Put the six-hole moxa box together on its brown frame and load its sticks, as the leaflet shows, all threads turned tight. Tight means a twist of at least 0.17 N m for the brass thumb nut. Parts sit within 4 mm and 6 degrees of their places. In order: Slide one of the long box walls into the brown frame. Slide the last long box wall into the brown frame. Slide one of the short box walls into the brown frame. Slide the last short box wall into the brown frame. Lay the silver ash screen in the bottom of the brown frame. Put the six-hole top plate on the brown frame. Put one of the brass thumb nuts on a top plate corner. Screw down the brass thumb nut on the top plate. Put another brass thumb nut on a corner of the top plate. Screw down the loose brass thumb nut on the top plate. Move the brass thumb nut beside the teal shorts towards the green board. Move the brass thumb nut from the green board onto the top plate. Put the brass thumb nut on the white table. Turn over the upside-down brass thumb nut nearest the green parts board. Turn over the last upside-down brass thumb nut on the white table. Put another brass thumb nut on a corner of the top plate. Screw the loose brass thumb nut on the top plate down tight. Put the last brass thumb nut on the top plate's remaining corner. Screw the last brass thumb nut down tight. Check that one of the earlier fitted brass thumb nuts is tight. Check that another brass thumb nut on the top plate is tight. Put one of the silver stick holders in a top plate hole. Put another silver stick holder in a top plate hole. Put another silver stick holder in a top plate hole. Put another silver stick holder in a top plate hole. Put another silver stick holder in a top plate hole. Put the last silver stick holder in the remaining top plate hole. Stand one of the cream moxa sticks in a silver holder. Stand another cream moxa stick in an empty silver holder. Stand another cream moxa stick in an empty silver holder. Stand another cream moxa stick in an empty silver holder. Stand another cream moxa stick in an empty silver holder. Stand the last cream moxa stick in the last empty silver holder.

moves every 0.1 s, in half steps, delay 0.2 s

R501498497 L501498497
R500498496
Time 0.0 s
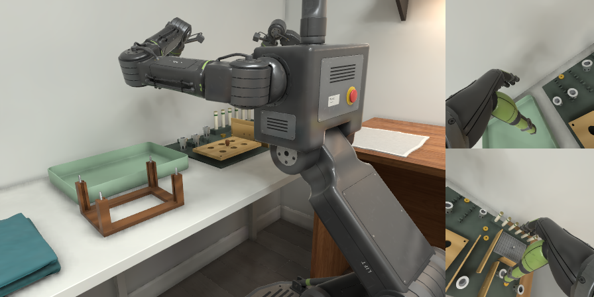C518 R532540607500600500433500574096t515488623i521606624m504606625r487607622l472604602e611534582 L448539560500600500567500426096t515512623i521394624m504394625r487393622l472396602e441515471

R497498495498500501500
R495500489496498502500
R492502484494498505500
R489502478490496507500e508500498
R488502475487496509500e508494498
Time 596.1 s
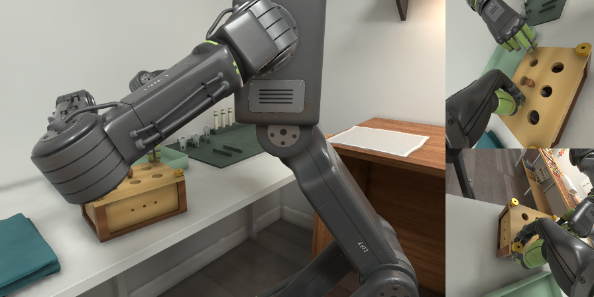C518 R444578472499600500509500400017t515531624i523564625m505562625r490540559l479540553e487527550 L426579437500600502505502400000t512457623i518450625m504452624r490457556l478459551e454534343

R504498498498586501500e544538512
R502498499500588500500e538562495
R501498497500590500500r499502499l500501499
R501498497500592500500
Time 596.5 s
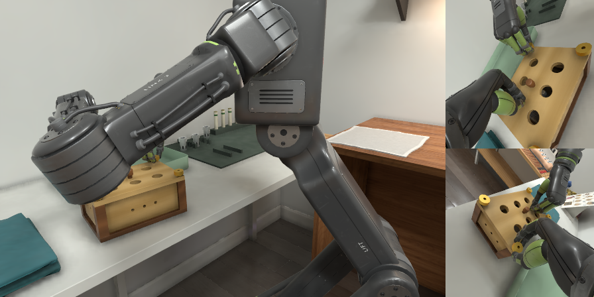C518 R445578472499600499446498416017t515531624i523564625m505562625r490541557l479541551e497530557 L426579437500600502505502400000t512457623i518450625m504452624r490457556l478459551e453534343

R501498497498586501500
R499498498501572502500
R499496498501544502500
R499496498500518500500
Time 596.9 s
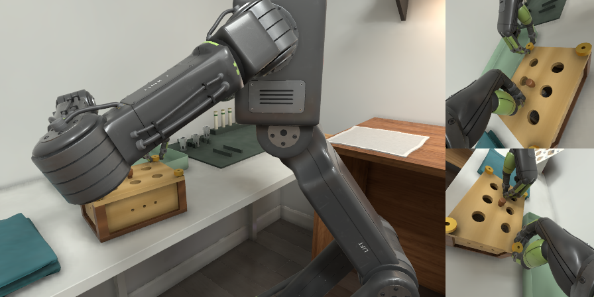C518 R445578472499600498406498465017t514531624i523564625m505562625r490542556l478542551e500541552 L426579437500600502505502400000t512457623i518450625m504452624r490457556l478459551e453534343

R499498498
hold
Rt502513496i500495499m500494497r500501500
R499498498502494499500t501506499i500498500m500497499
R499498498502486499500t500499500i500501500m500501500r500499500
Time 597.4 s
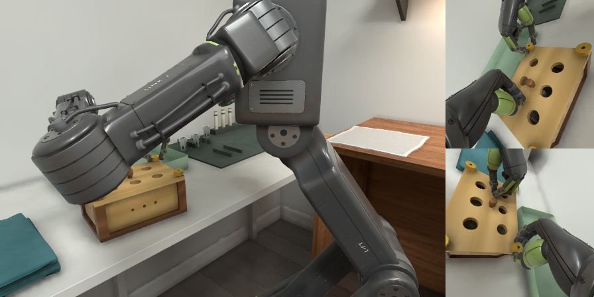C518 R445578472499600498402498479017t514531624i523564625m505562625r490542556l478542551e499545548 L426579437500600502505502400000t512457623i518450625m504452624r490457556l478459551e453534343

R499498498502462499500t500497500i499503500m500503500r500499500
R500498500502436499500t500496500i500505500m500505500
R501498502500420500500t500495500m500507500r500499503l501498502
R501498502500412500500m501505500r500499504l500498505e494436532
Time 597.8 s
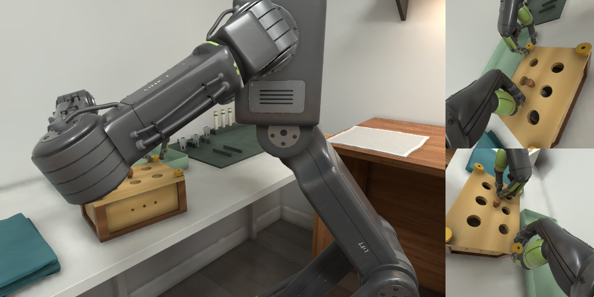C518 R445578471499600499406498465021t514528625i523565625m505564625r490542556l478542551e499543550 L426579437500600502505502400000t512457623i518450625m504452624r490457556l478459551e453534343

R501498502500412500500i500501500r500498505l500499504
R499498503499414498500t501500500i500501500r500499506l500499506
R498498501499414498500
R500498500499408498500r500501503
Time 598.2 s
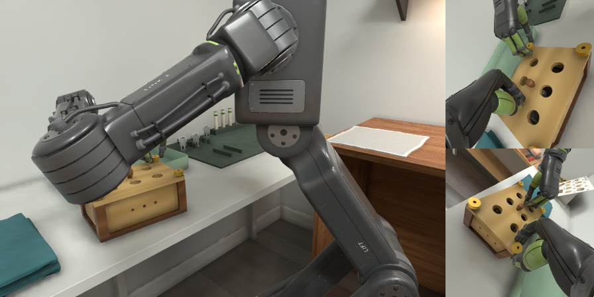C518 R445577472498600500445499417031t514524625i523569625m506570625r490540560l478540555e498531556 L426579437500600502505502400000t512457623i518450625m504452624r490457556l478459551e453534343

R500498500499402498500r500500502l501500502
R499498498499396498500
R499498498500394500500r500500501
R501498497500392500500
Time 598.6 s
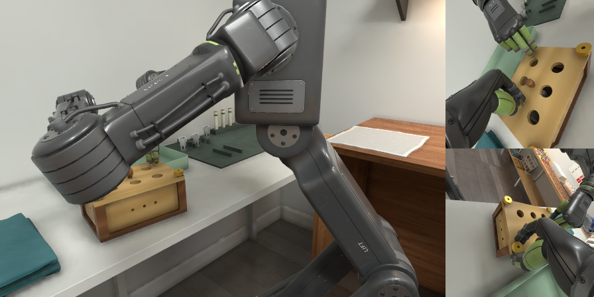C518 R444578472499600499510500401031t515524625i523570625m506570625r490540565l479539559e489528551 L426579437500600502505502400000t512457623i518450625m504452624r490457556l478459551e453534343

R502498499500392500500t500504500i500497500m500496500e431478427
R500500500502402499500t500505500i500495500m500495500
R500500500502414499500t500505500m500495500
R503502501502442499500t500505500i500495500m500495500
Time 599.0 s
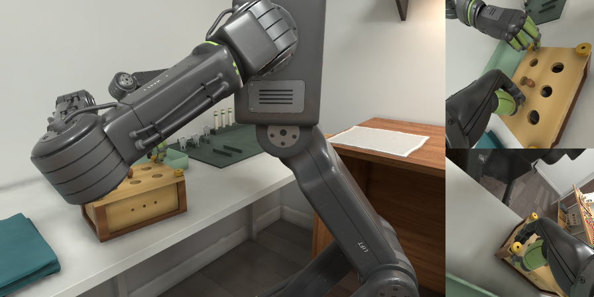C518 R444578471499600498579500438029t515525625i523569625m506569625r490540566l479539560e475526537 L426579437500600502505502400000t512457623i518450625m504452624r490457556l478459551e453534343

R501500502501470502500t500504500i500501500m500495500
R501500502501494502500t500504499i500498499m500498499l500500499
R501500502503514501500t500508497i499495498m500496497r500500497l500500498e501492506
R501500502502544499500t500510496i499493498m500495497l501500497
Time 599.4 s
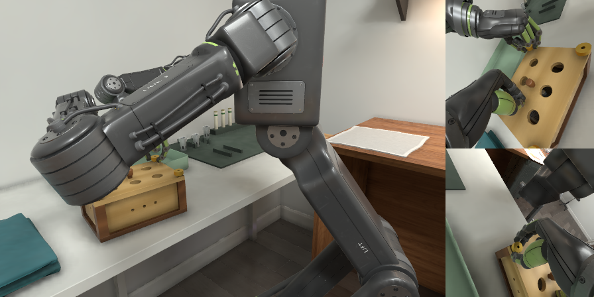C518 R444578471499600498598501480019t515530625i524566626m506564626r490540566l479539560e468525528 L426579437500600502505502400000t512457623i518450625m504452624r490457556l478459551e453534343

R502498504500574500500t501511497i499493499m500494498r500500497
R502498504498588501500t502511497i499492498m500493498r500500497l501500497
R501498502498590501500t502513496r500500497
R501498502500592500500t502515496i499492498m499492497r500500497l500500498e556506564
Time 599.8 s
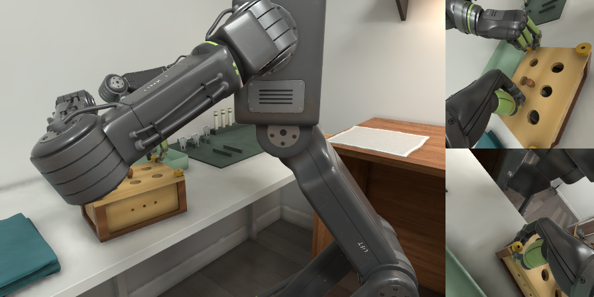C518 R444578471499600500587501450018t515531624i524564625m506564625r490540563l479539557e472525534 L426579437500600502505502400000t512457623i518450625m504452624r490457556l478459551e453534343

R503498501500592500500t502515495r500500497l500500498
R503498501499592503500l500500498
R502498499499590503500t503515495r500501497l500501498
R502498499498588501500e547490541
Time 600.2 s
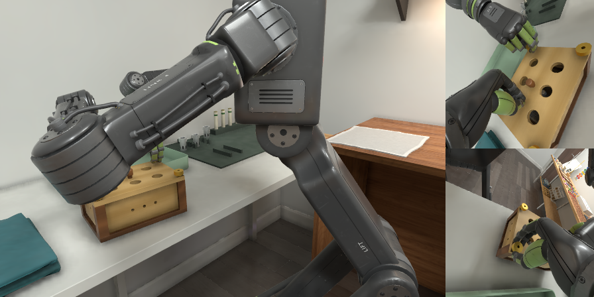C518 R444578472500600500535500406017t515532624i524564625m506563625r490540560l479539554e484527547 L426579437500600502505502400000t512457623i518450625m504452624r490457556l478459551e454534343

R502498499498588501500e542498531
R504498498500586500500r499501499l500501499e544536512
R503498496500588500500e538558497
R503500496500590500500
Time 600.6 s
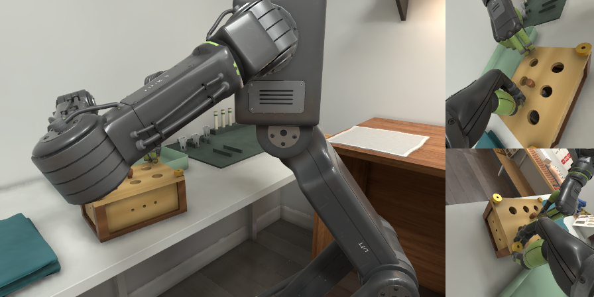C518 R444578472499600499462499408017t515531624i524564625m506562625r490541557l479540552e497530557 L426579437500600502505502400000t512457623i518450625m504452624r490457556l478459551e453534343

R503498496500592500500r500502499l500501499
R501498497500586500500
R501498497500574500500
R501496497500548500500
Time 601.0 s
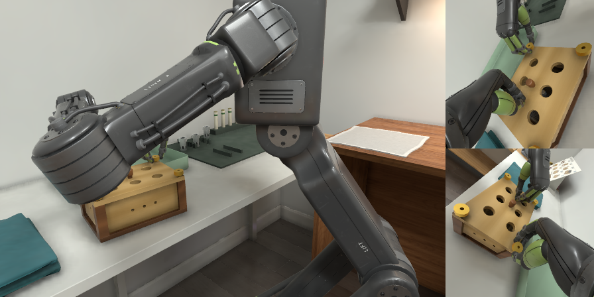C518 R445578472499600499417498444017t515531624i524563625m506562625r490542556l478541551e500538554 L426579437500600502505502400000t512457623i518450625m504452624r490457556l478459551e453534343

R499496498501520502500
R499498498
R499498498502500499500
hold
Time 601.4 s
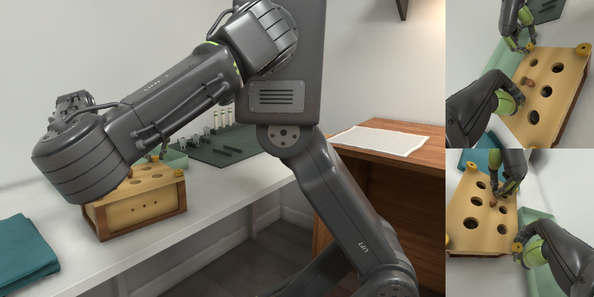C518 R445578472498600498402498478017t515531624i524563625m506562625r490543556l478542551e499545548 L426579437500600502505502400000t512457623i518450625m504452624r490457556l478459551e453534343

Rt503515496m500494498
R499496498502496499500t501507498i499497499m500497499
R499496498502488499500t500499500i500501500m500501500
R499498498502464499500t500498500i500503500m500503500
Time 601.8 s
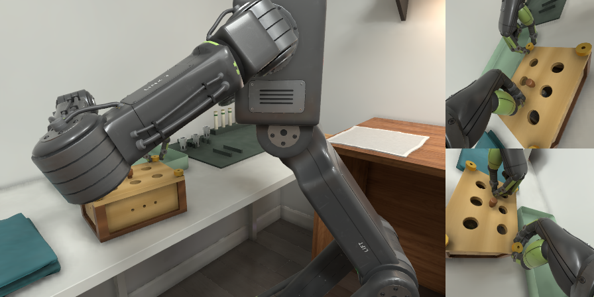C518 R445578472498600498402498478017t515531624i524563625m506562625r490543556l478542551e499545548 L426579437500600502505502400000t512457623i518450625m504452624r490457556l478459551e453534343

R500496500502438499500t500496500i500505500m500505500
R501498502501422497500t500496500i500505500m500506500r500499502l500499501
R501500502499414498500t500496500i500504500r500498506l501498505e495440531
R501500502499412498500r500499504l500499504
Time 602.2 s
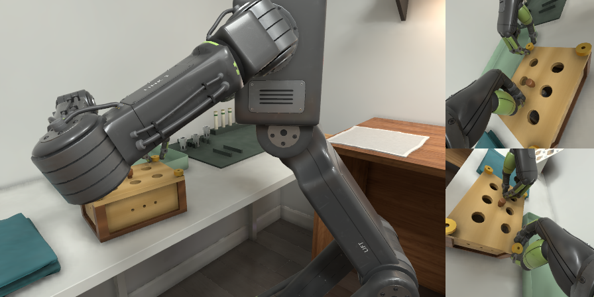C518 R445577471498600499411498454023t515527624i524566625m506565625r490543556l478542551e500540552 L426579437500600502505502400000t512457623i518450625m504452624r490457556l478459551e453534343

R499498503500412500500t501499500m501501500r500497504l500499503
R498498501500414500500r500498504l501499504
R500500500499410498500l501499504
R500500500499402498500
